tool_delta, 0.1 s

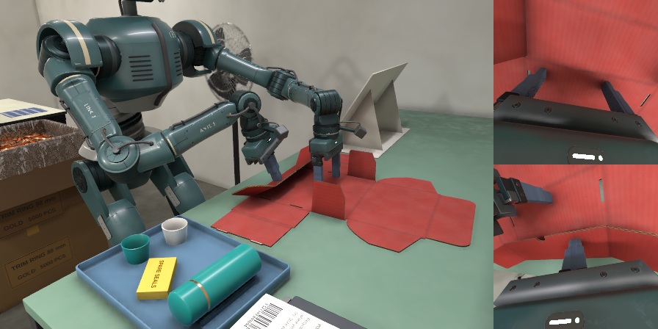R 66 355 850, 36 93 10, -52 29 -81, 0. L 208 386 888, 7 100 -5, -56 0 -83, 106. Base. Camera 401, -1 35 94, 100 3 0

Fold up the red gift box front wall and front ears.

R498509525498498501500 L496499514500498501501 B500500500
